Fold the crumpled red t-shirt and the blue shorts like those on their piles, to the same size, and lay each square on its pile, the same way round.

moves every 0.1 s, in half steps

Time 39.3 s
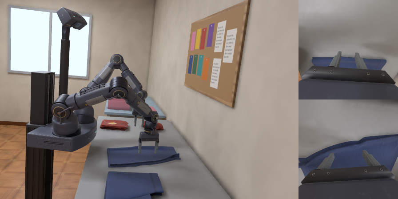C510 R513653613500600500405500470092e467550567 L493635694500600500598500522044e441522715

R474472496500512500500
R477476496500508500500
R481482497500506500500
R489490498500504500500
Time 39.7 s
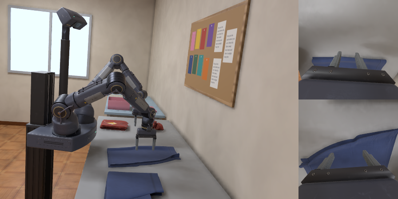C510 R509648612500600500403500477092e464544565 L493635694500600500598500522044e441522715

R496496499500502500497
R498498499500500500497
R497498500500500500497
hold
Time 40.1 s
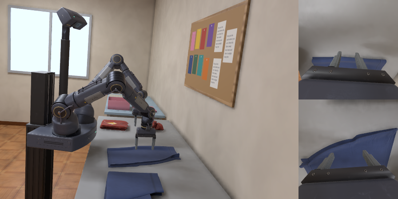C510 R508648612500600500403500478089e463544565 L493635694500600500598500522044e441522715

hold
R498500499
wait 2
R498498499
hold
R497498500500500500497 L498502490
R496500502 L500504476
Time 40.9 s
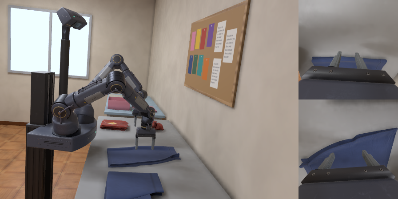C510 R508648612500600500403500478089e463544566 L493635693500600500598500522044e441522715

R493502505500500500490 L500510460e520510489
R492504506 L499516446e529512482
R492506509500500500491e506510500 L498524438501500498503e535514475
R492510509e507512501 L501528435
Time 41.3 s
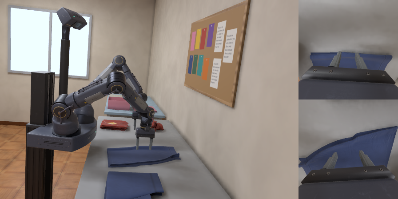C510 R507649614500600500403500478070e464544566 L494640682500600500598500522044e446524711

R492516509500500500491 L501534435500500500500
R492518509 L500538442
R492522509500500500491 L499542452
R492524506 L500544460
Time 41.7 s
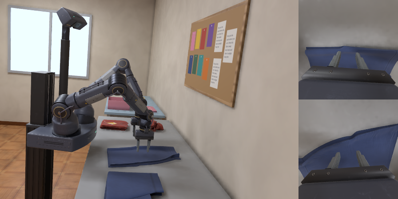C510 R506653616500600500403500478052e465547568 L494648670500600500598500522047e455528704

R495526506501500498496 L500548466
R496530505 L499550473
R497536503500500500500 L500552479
R499538504 L500550484
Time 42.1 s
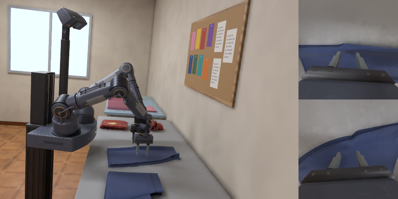C510 R505661617500600500403500478048e468550569 L494659665500600500598500522047e462535697

R497538503 L501548490
R499532502 L500540494
R499522502 L498526499
R499510502
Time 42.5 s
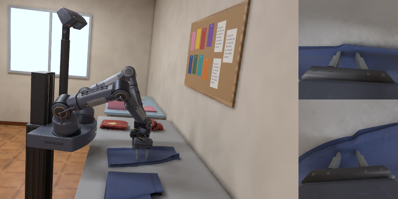C510 R505667617500600500403500478048e470555571 L495667664500600500598500522047e467541694

R497502500
L498498499
hold
L498500499
R498502499 L497502500
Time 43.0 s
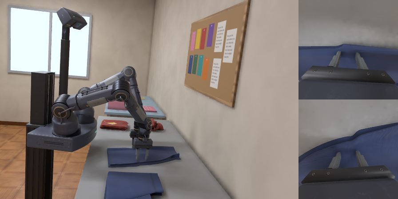C510 R505667617500600500403500478048e470555571 L495667664500600500598500522047e467541694

R497506500 L497504500
R497506500 L497506500
R498506499
R498506499 L498504499
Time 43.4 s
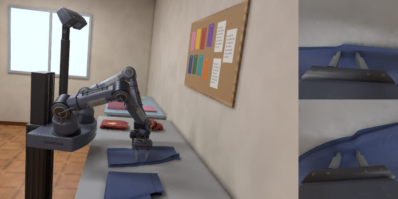C510 R505669617500600500403500478048e470556572 L495668664500600500598500522047e468542693

R498506499 L498506499
R498506499 L497506500
R498506499 L499504502
hold
R498504499500500500496 L498504499500500500497
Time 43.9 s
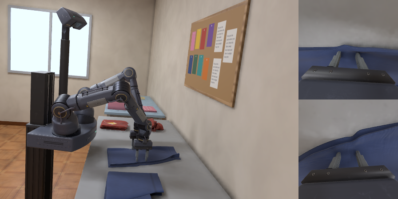C510 R505669617500600500403500478048e471556572 L495669664500600500598500522047e468542693

R498506499
L497504500
hold
R498504499
hold
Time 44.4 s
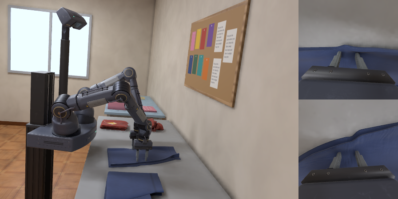C510 R505669617500600500403500478044e471556572 L495669664500600500598500522044e468542693

R498506499500500500496 L497506500500500500496
hold
L497504500
R497504500
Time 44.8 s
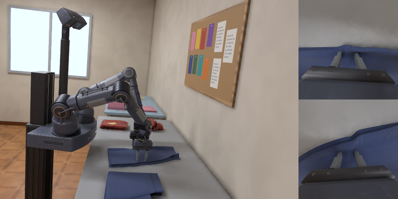C510 R505669617500600500403500478041e471557572 L495669664500600500598500522041e468542693

R497504500500500500495 L497504500500500500495
hold
hold
hold
R497506497500500500496 L497504500500500500496
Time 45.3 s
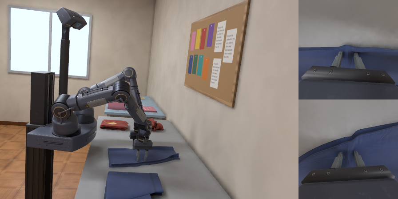C510 R505669617500600500403500478034e471556572 L495669664500600500597500522033e468542693

hold
L497506500
hold
R498504499500500500495 L497504500500500500495
hold
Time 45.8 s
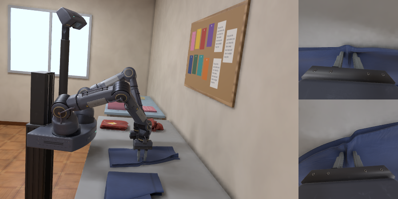C510 R506669617500600501403501478030e471556572 L495669664500600500597500522029e468542693

R497506500
R496506499
R496506499499500502495 L499506502500500500495
hold
R498506499 L497504500
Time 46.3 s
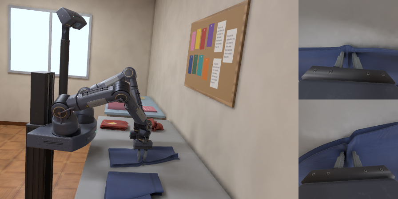C510 R505669617500600500402500478026e471557572 L495669664500600500597500523025e468542693

hold
R497506497500500500495 L497504500502500501495
hold
R496504499 L497506500
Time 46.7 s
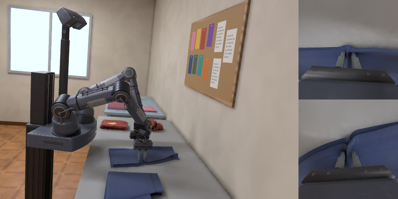C510 R505669617500600500402500478022e471557572 L495669664500600500597500523021e468542693

hold
R498506499500500500494 L497504500500502500495
hold
hold
hold
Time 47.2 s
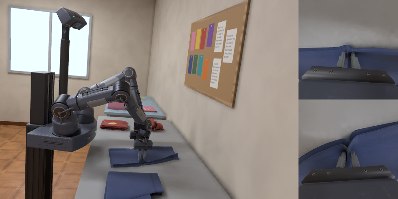C510 R505669617500600500402500478017e471556572 L495669664500600500598500522018e468542693

R497506497500500500495 L499506502500500500495
hold
L497504500
hold
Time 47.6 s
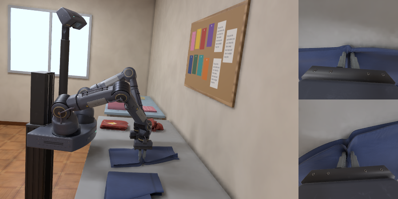C510 R505669617500600501402500478014e471556572 L495669664500600500598500522014e468542693

R498504499500500500493 L497504500500500500493
R497504497500500500493 L497506500500500500493
R498506499500500500495 L499506502
R498506499499500502495
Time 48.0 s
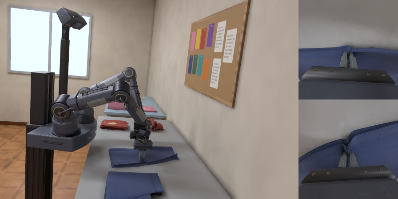C510 R505669617500600501403500478009e471556572 L495669664500600500598500522007e468542693

L497504500
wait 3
R497504497 L499506502
hold
R498506499 L497504500
hold
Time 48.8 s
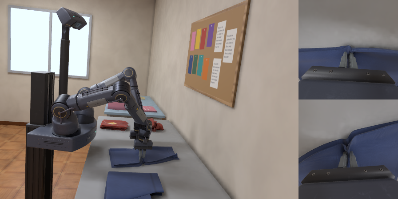C510 R505669617500600500403500478009e471557572 L495669664500600500598500522007e468542693

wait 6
L499506502
hold
hold
L497504500
hold
hold
hold
L499506502
hold
hold
L497504500
hold
hold
hold
L499506502
hold
hold
L497504500
hold
hold
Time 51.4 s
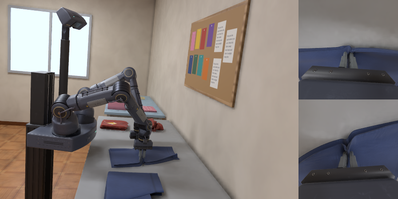C510 R505669617500600500403500478009e471557572 L495669664500600500598500522007e468542693

hold
L499506502
hold
hold
L497504500
hold
hold
L499506502
hold
hold
L497504500
hold
hold
L499506502
hold
L497504500
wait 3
L499506502
hold
hold
L497504500
hold
hold
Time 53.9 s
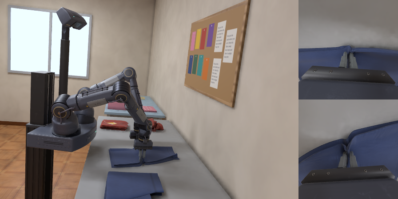C510 R505669617500600500403500478009e471557572 L495669664500600500598500522007e468542693

hold
R497494497 L499494502
R497484497 L499484502
R498474499 L497476500
R497470500 L496472499
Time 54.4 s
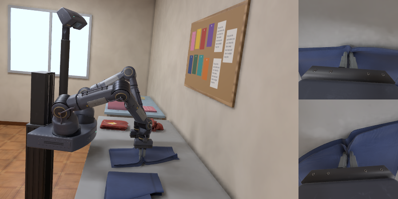C510 R505666617499600500402500478009e470555571 L495666664500600500598500522006e467540694

R497472500 L497470500
R497472500 L499470502
R498472499 L497472500
R498474499 L498476499
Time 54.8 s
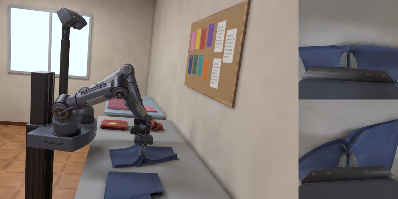C510 R505660617500600500403500478009e468551570 L495660664500600500598500522006e464536695

R498484499 L498484499
hold
hold
R498498499
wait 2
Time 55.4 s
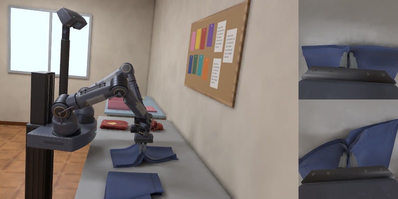C510 R505658617499600500403500478009e467550570 L495658664500600500598500522006e463535696

L499500502
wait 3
R497486500 L497486500
R497472500 L497472500
R497454500 L497456500
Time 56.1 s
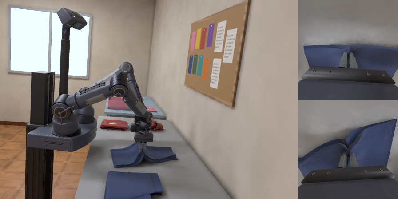C510 R505656617500600500402500478009e466548569 L495656664500600500598500522006e461534697

R498446499 L497446500
R498436499 L498436499
R498430499 L498430499
R497426500 L499428502
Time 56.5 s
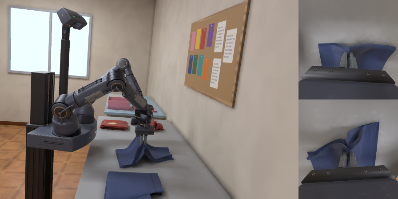C510 R505643617500600500402500478009e462541568 L495643664500600500598500522006e455527700

R498428499 L500428500
R498430499500500497500 L500430500
R498428499 L498430499501500498500
R498424499501502496500 L500424500501500496500
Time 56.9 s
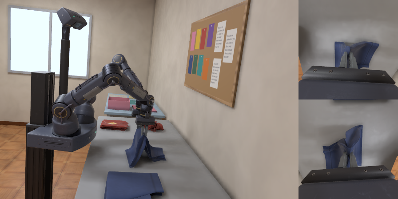C510 R505628617501600500402501478009e457534566 L495628664501600500598499522006e446521702

R503420497501502493500 L504420498501502493500
R505418497502502491500 L510418498502502491500
R510416495502502491500e472474486 L511416496502502491500
R511420494502502491500e474478488 L512420495502502491500
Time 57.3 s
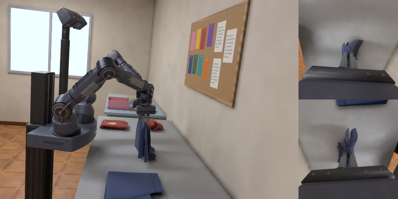C510 R507611617506600502402507479009e450527564 L497611664507600501598493521006e437515703

R509428492501502490500e475480492 L515428495502502491500
R511442494501502490500 L517444496504504490500
R514454493501504490500 L518456494504504490500
R516468490502504489500 L522468493502504489500
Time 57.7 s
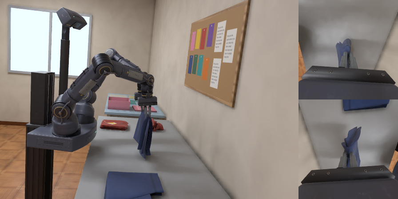C510 R509599615513599502403513481009e445523562 L501599663514599503597486518006e433513703

R519476490502506486500 L526478491501506487500
R525480490502508486500 L532480491502506486500
R530482489502508486500 L536482492502506486500
R536482489499506486500 L545482491502506486500
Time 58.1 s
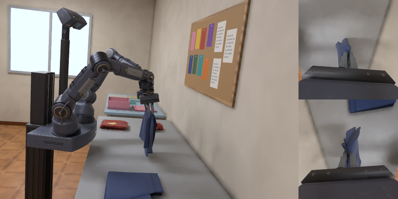C510 R515595613523597503404523486009e443522562 L507595661523597503596477514006e433513702

R542482489500506484500 L550482491502508486500
R546484487500506484500 L555484489502508486500
R550484485502508486500 L559486487502506486500
R554486486502508486500 L566486485500506484500
